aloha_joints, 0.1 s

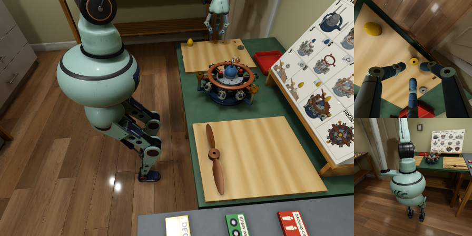R joints -24 34 98 -5 42 16, 456 212 882, -1 -1 -100, 98 20 -1, 37, tips 0 -26 146, 23 13 146, -23 13 147. Torso joints 269. Base. Camera 194 -765 1342, 3 67 -74, 100 -8 -4
[-0.419, 0.590, 1.705, -0.086, 0.732, 0.281, 0.26, 0.000, -0.026, 0.146, 0.023, 0.013, 0.146, -0.023, 0.013, 0.147, 0.269, 0.000, 0.000, 0.000]

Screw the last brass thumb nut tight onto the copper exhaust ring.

[-0.422, 0.607, 1.706, -0.092, 0.704, 0.270, 0.26, 0.000, -0.027, 0.146, 0.023, 0.013, 0.146, -0.024, 0.013, 0.147, 0.269, 0.000, 0.000, 0.000]
